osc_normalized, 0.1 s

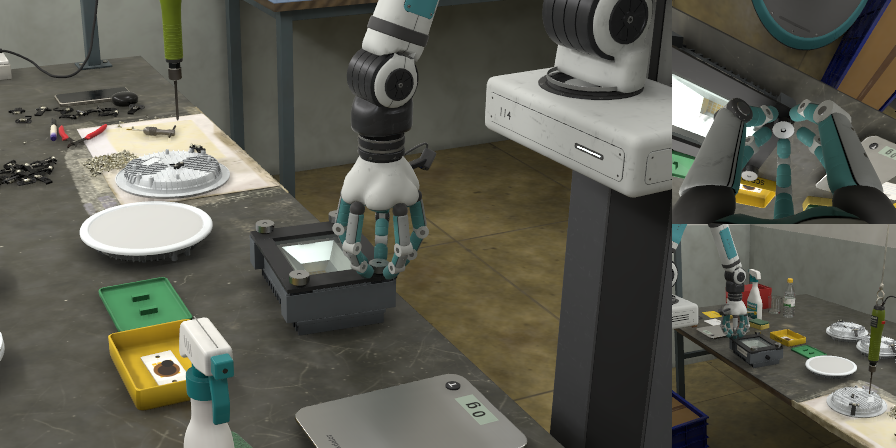R 409 19 89, 0 0 -100, 55 84 0, 34, tips 0 -25 146, 24 -8 146, 14 20 146, -15 20 146, -23 -7 146. Camera 1080 1187 716, -42 -82 -39, -89 46 0

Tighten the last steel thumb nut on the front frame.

[0.000, 0.000, 0.002, 0.000, 0.001, 0.315, 0.57, 0.000, 0.000, 0.000, 0.000, 0.000, 0.000, 0.000, 0.000, 0.000, 0.000, 0.000, 0.000, 0.000, 0.000, 0.000]
